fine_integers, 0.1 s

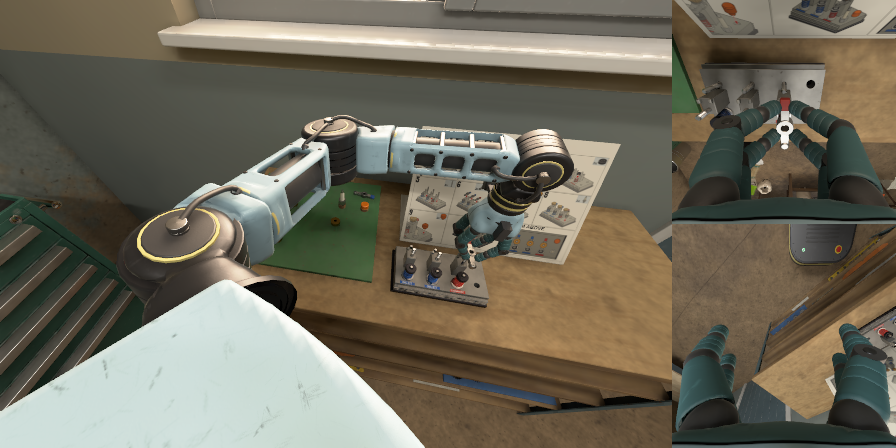R 376 -263 304, 0 0 -100, 0 100 0, 112, tips 19 -66 131, 19 66 131, -19 66 131, -19 -66 131. L 509 107 132, 0 1 -100, 64 -77 0, 6, tips 19 12 131, 19 -10 131, -19 -11 131, -19 13 131. Base. Head 51 50. Camera 102 59 565, 40 50 -77, 78 -63 0
37594,-26304,30441,3,-31400,-16,11170,1859,-6585,13116,1857,6569,13122,-1857,6569,13122,-1857,-6569,13122,50890,10669,13225,-29478,-10708,-2,588,1853,1197,13066,1857,-1011,13063,-1857,-1117,13137,-1857,1344,13105,0,0,0,8887,8745

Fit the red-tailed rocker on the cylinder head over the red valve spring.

37600,-26346,30426,2,-31399,-23,11170,1859,-6583,13116,1857,6567,13122,-1857,6567,13122,-1857,-6567,13122,50768,10637,12955,-29471,-10859,116,0,1853,752,12920,1857,-303,12765,-1857,-242,12814,-1857,411,12733,2,-6,-2,8884,8745
